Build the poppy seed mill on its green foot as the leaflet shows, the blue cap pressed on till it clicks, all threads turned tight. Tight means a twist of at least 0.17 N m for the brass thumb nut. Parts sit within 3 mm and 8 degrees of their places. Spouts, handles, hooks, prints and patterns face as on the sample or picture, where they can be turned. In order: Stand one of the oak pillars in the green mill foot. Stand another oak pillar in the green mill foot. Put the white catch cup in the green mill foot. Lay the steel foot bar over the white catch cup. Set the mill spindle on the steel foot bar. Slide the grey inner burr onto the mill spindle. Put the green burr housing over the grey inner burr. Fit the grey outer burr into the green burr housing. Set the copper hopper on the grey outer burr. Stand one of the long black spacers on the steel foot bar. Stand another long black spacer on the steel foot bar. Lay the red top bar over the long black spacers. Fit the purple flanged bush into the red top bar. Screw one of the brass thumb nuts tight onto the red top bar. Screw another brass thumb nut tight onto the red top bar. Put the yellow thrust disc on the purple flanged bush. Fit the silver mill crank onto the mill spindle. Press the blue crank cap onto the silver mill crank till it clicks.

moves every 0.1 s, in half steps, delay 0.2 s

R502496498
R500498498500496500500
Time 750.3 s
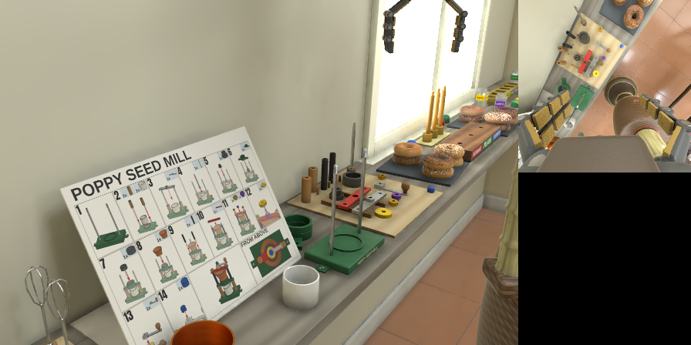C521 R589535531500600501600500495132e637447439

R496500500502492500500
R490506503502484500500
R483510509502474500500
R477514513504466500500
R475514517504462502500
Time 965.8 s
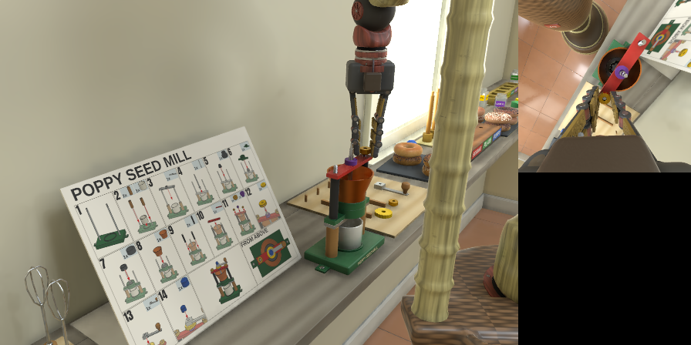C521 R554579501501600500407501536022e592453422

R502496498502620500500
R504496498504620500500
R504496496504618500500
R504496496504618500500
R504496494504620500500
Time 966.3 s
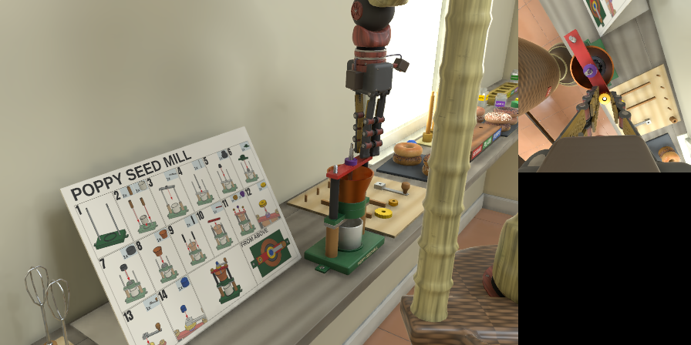C521 R554579501501600500474500597022e592453422

R504496494504620498500
R504496494504618498500
R504498492504618498500
R504498492504620498500
R504498492502620498500
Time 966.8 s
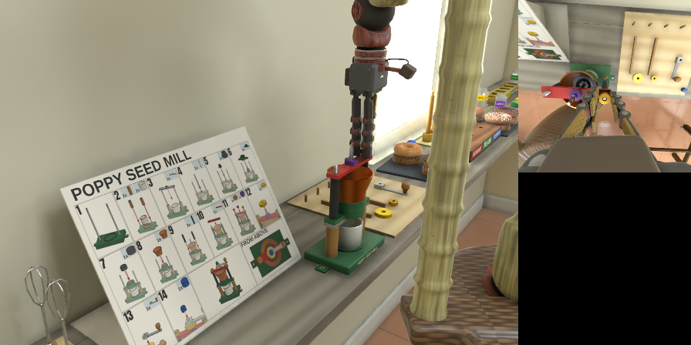C521 R554579502500600500570500571022e592453422

R502498492502618498500
R503498490502618498500
R503498490502620498500
R501498490500620498500
R500498492500618498500
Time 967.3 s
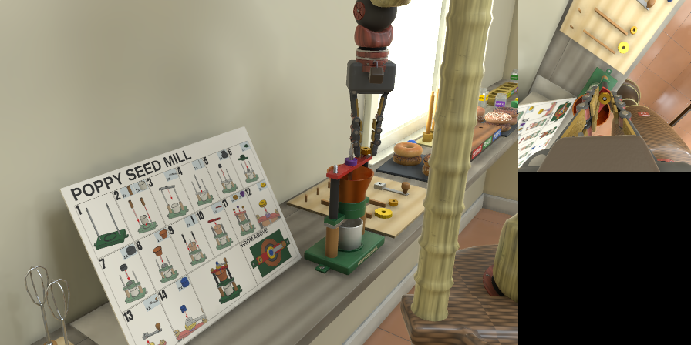C521 R555580502500600501597500475022e593453421

R498498492500618498500
R498498492500620498500
R498498492500620500500
R498498494500618500500
R498498494500618500500
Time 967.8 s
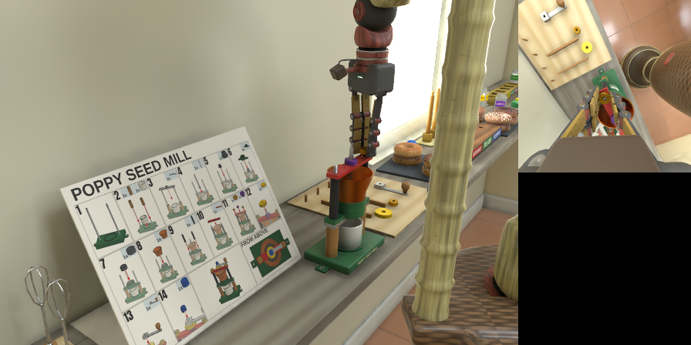C521 R555580501501600501527501404022e592453421

R498498494502618500500
R498498496502620500500
R498498496502612500510
R498498496502574500500
hold
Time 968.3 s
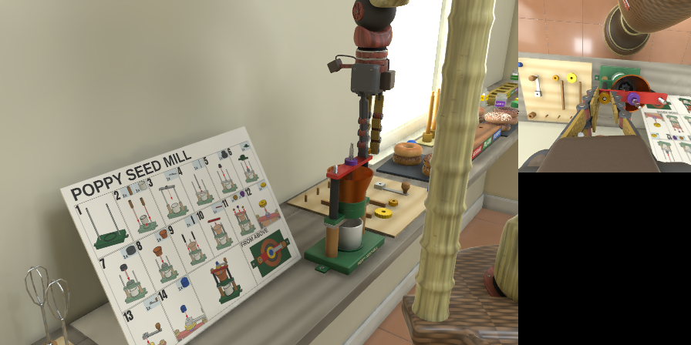C521 R555580501501600500427501432022e592453422

hold
hold
hold
hold
hold
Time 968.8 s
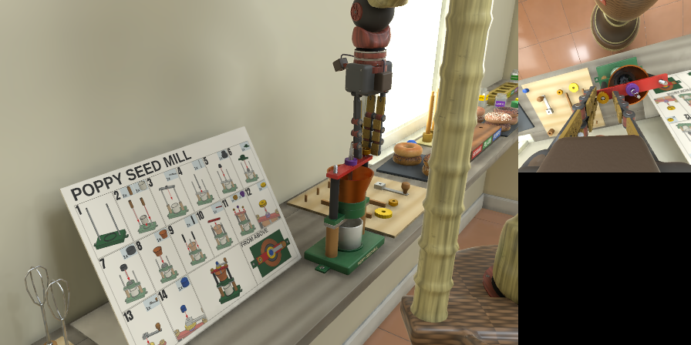C521 R554580501501600501423501436032e592453422

R502496498
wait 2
R502496498500454500500
R502496498500408500500
R502496498498384500500
R502496496498382500500
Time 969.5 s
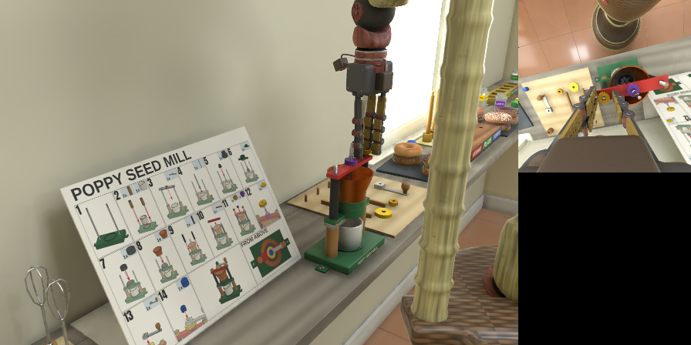C521 R554580501501600501437501422032e592453421

R502498498498380500500
R502498498500380500500
R502496498500382500500
R502496496498382500500
R502496496498382500500
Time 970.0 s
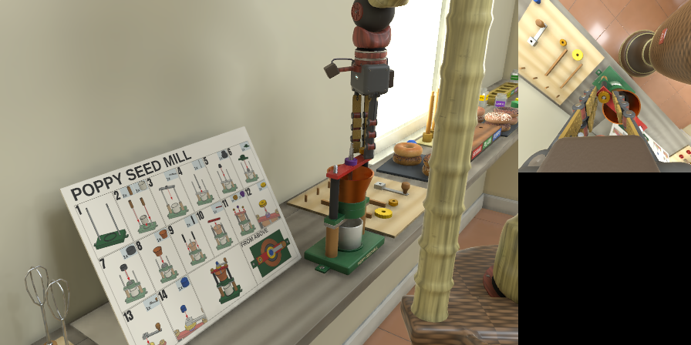C521 R554580501501600501535501406032e592453421

R502496498498380500500
R502496498498380500500
R502496498498380500500
R502498498498382500500
R502496498500382500500
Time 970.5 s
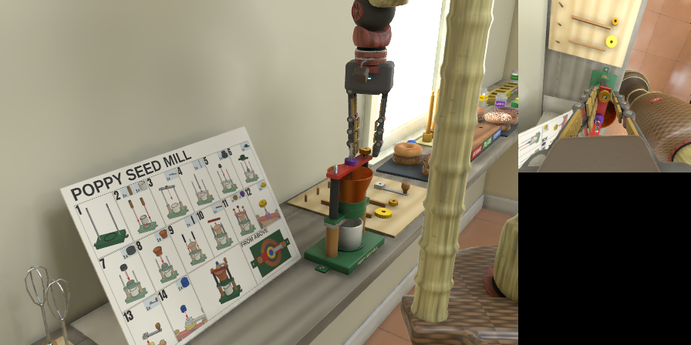C521 R554580501501600501599499483032e592453422

R502496498500382500500
R502496498500380500500
R502498498498380500500
R502498498498382500500
R502496498498382500500
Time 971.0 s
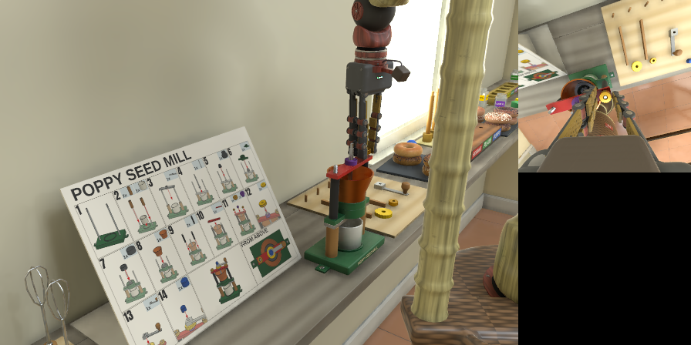C521 R554579501501600501564498577032e592453422

R502496496500382500500
R502496496500380500500
R502496496500380500500
R502496498498380500500
R502496498498382500500
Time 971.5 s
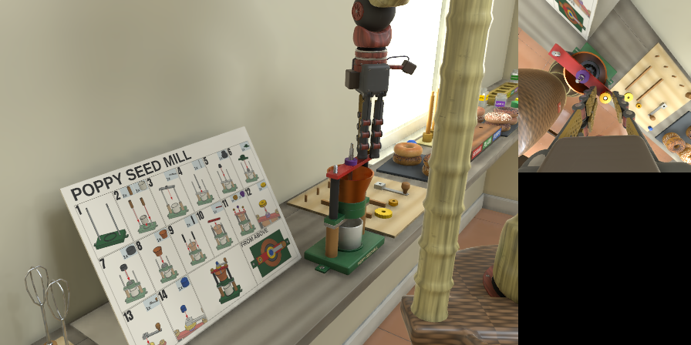C521 R554579501501600501466499594032e592452421

R502498498498382500500
R502496498500382500500
R502496498500380500500
R502496498500388500481
R502498496500428500500
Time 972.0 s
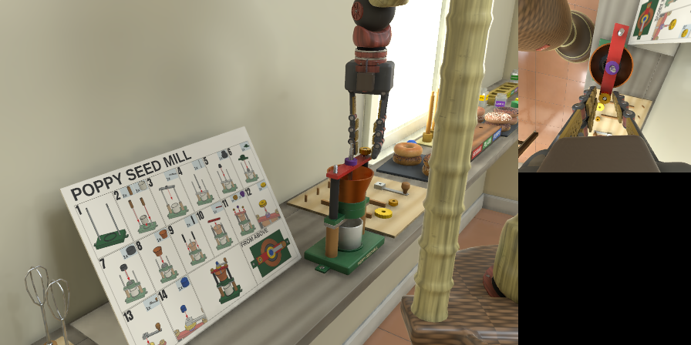C521 R554579501501600501402501519032e592452421

R502498498500470500500
R502496498
hold
hold
hold
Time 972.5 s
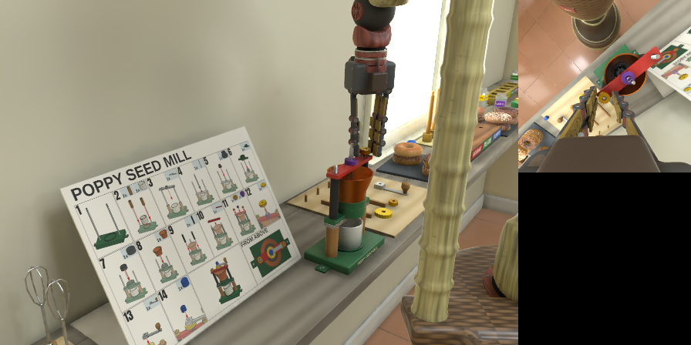C521 R554579501501600501403502476024e592452422

hold
hold
R502496496500546500500
R502496496502592500500
R502496496502618500500
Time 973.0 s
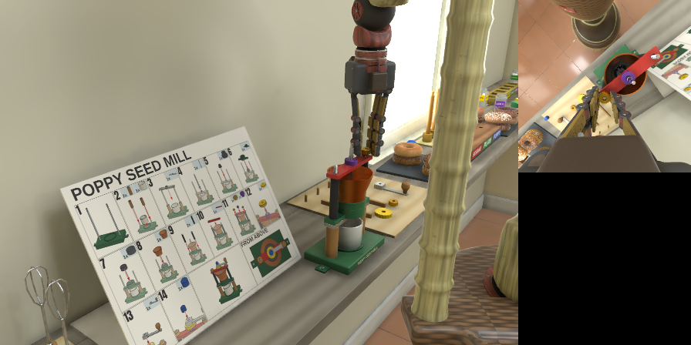C521 R554579501501600501401501486022e592452422

R502496496502618500500
R502496496502618500500
R502496496502618500500
R502496496502620500500
R502496496502620500500
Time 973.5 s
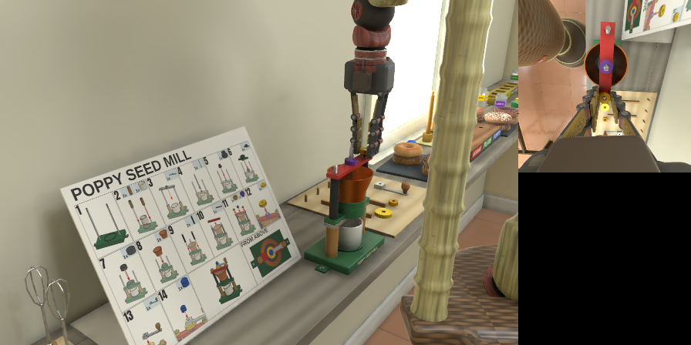C521 R554579501501600500429501571022e592452422

R504496494504620500500
R504496494504620500500
R502496494504618498500
R502496494502618498500
R502496494502620500500
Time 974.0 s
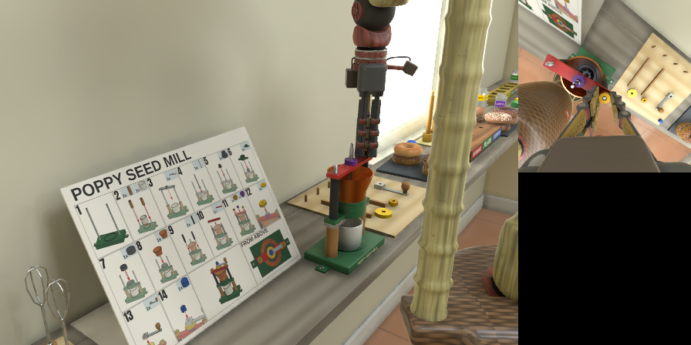C521 R554579501501600500526500597022e592453422

R502496492502620500500
R502496492502620498500
R502496492502618498500
R500496492502618498500
R500496492502620498500
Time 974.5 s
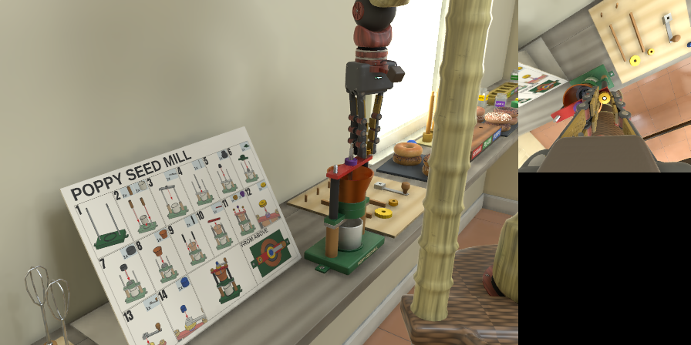C521 R555580502500600500596500526022e592453422

R500496492502620498500
R500496492502618498500
R500496494500618500500
R500496494500620500500
R500496494500620500500
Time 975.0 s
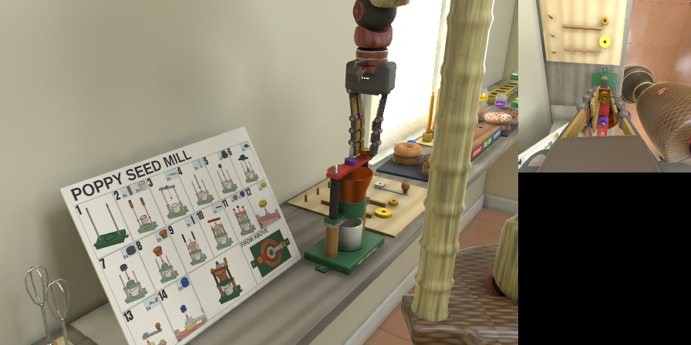C521 R555580501501600501572500430022e592453421

R498496494500618500500
R498496494502618500500
R498496496502620500500
R500496496502620500500
R500496496502612500511
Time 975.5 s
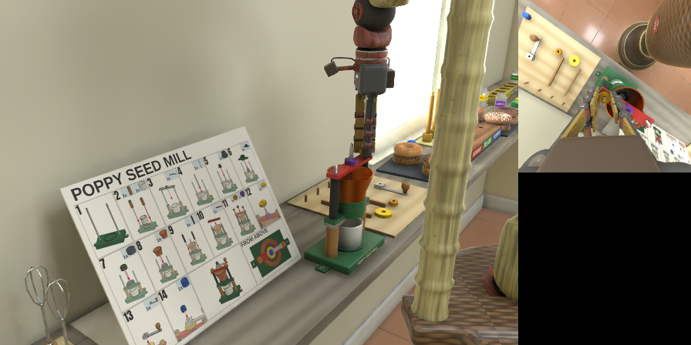C521 R555580501501600500476501403022e592453422

R500496496502572500500
R500496496502530500500
hold
R502496498502500500500
hold
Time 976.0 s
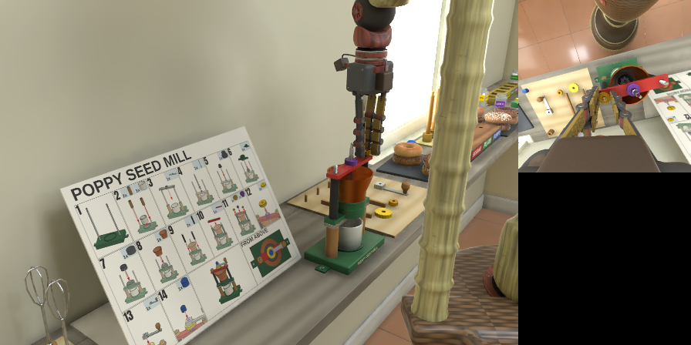C521 R554580501501600500423501437033e592453422

hold
hold
hold
hold
R502496496500454500500
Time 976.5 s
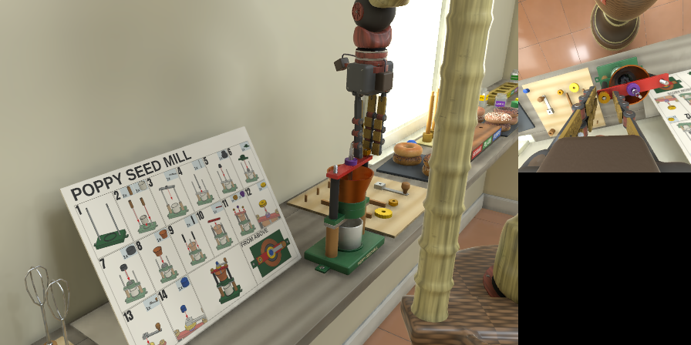C521 R554580501501600501423501437033e592453422

R502496496500408500500
R502496498498382500500
R502496498498380500500
R502496498498380500500
R502496498500382500500
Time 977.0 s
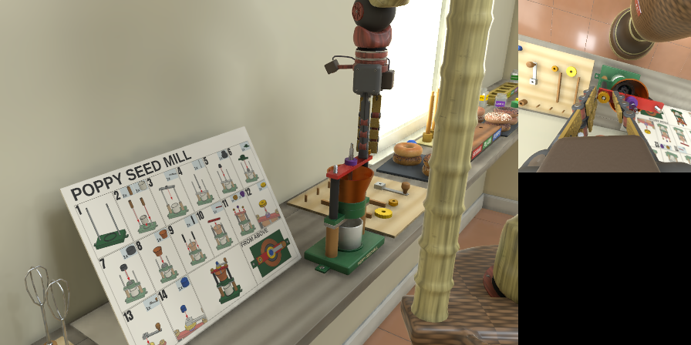C521 R554580501501600501494501400033e592453422

R502496496500382500500
R502498496500382500500
R502498498498380500500
R502496498498380500500
R502496498498382500500
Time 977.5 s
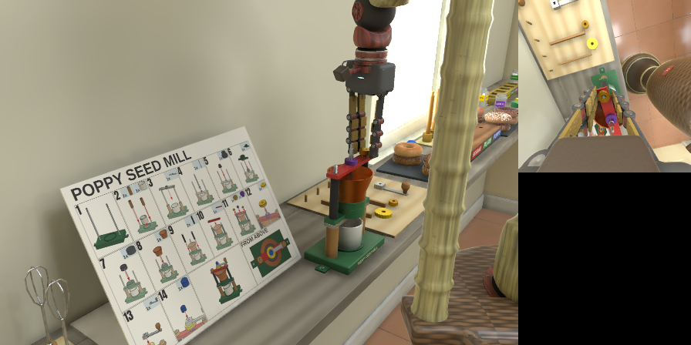C521 R554580501501600501583500445033e592453421

R502496498498382500500
R502496498500380500500
R502496498500380500500
R502496496500382500500
R502498496498382500500
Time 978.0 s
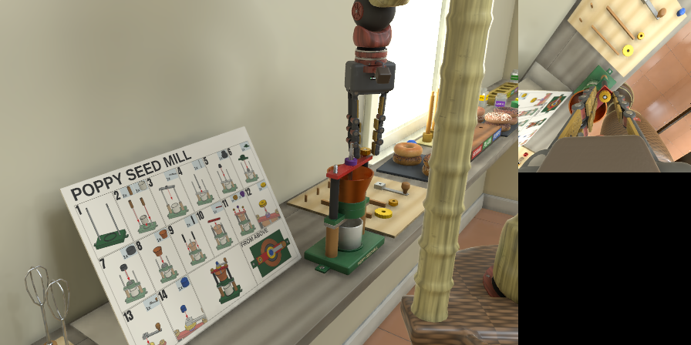C521 R554579501501600501590499544033e592452421

R502498498498380500500
R502498498498380500500
R502496498500382500500
R502496498500382500500
R502496498500380500500
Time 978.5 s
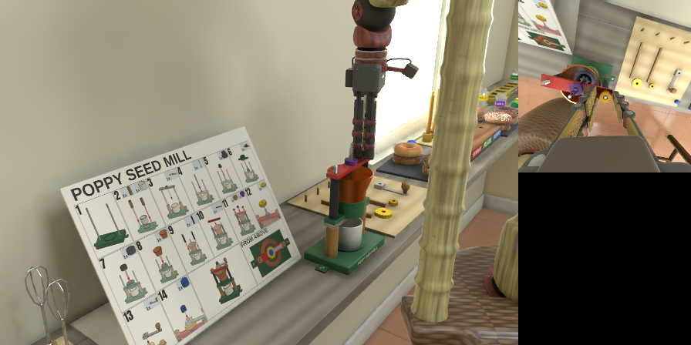C521 R554580501501600501508499600033e592452422

R502496498500380500500
R502496498500382500500
R502496496498382500500
R502496496498380500500
R502496498500380500500
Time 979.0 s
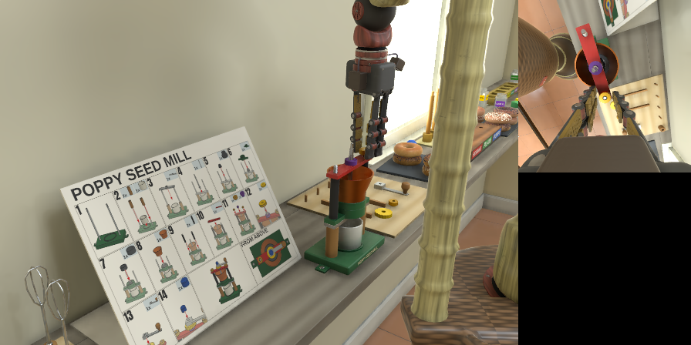C521 R554579501501600501424500565033e592452421

R502496498500382500500
R502498496500390500480
R502498498500428500500
R502498498500470500500
R502496498500494500500
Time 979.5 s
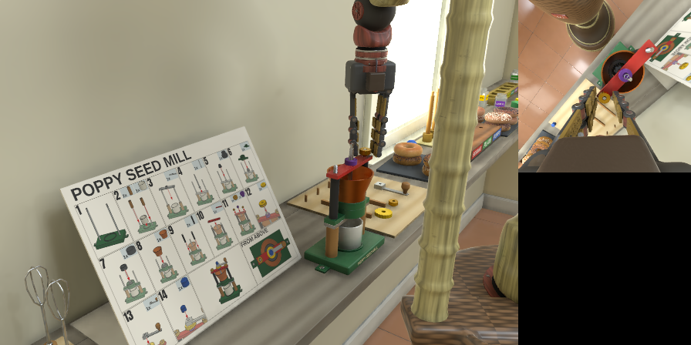C521 R554579501501600501403501477031e592452421

hold
hold
hold
hold
R502496498500546500500
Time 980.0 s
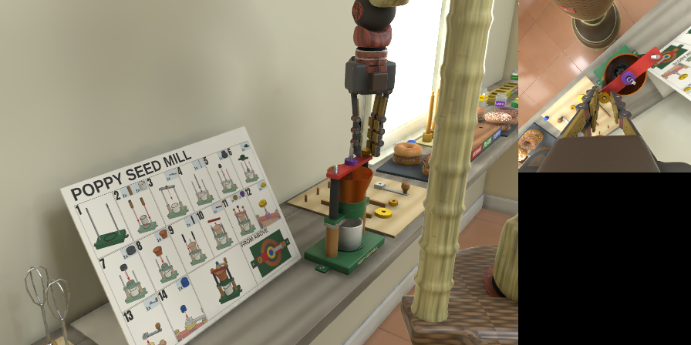C521 R555579501501600501403501476023e592452421

R502496498500592500500
R502496498502618500500
R502496498502618500500
R502496496502620500500
R502496496502620500500
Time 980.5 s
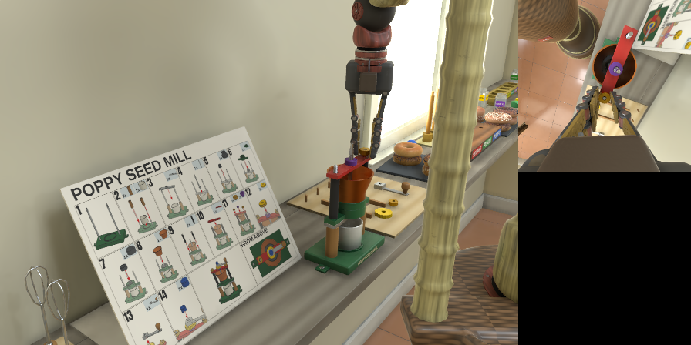C521 R554580501501600500416501555022e592452422

R504496496502620500500
R504496496502618500500
R504496494502618498500
R504496494504620498500
R504496494504620498500
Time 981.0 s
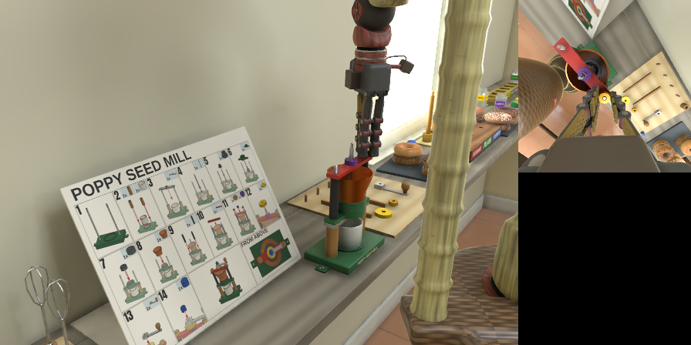C521 R554580501501600500505500600022e592452422

R504496494502618498500
R502496492502618498500
R502496492502620498500
R502496492502620498500
R502496492502620498500
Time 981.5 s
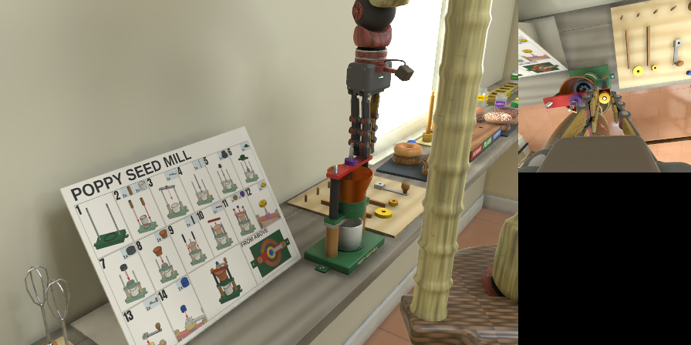C521 R554580502500600500589500546022e592453422

R502496492502618498500
R500496492502618496500
R500496492502620496500
R500496492500620498500
R498496492500618498500
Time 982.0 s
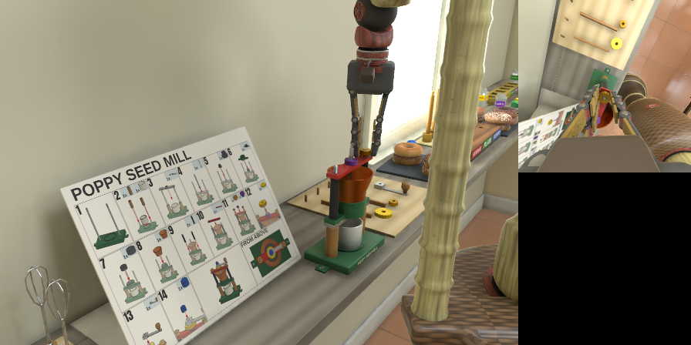C521 R555580502500600501584500446022e592452421

R498496494500618500500
R498496494500620500500
R498496494500620500500
R498496494502620500500
R498496496502618500500
